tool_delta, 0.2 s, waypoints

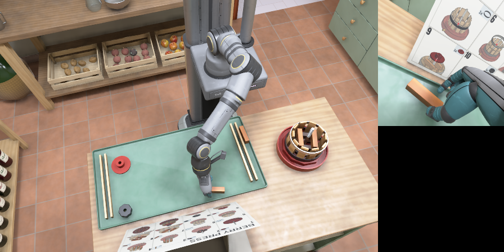R 21 1084 382, 15 97 20, -5 21 -98, 19, tips 12 18 104, 13 62 106, 6 36 63. Base. Camera 1128, -5 85 52, 100 5 0

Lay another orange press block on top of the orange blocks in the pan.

R497503516500500500501t500499500i500500500m500500499
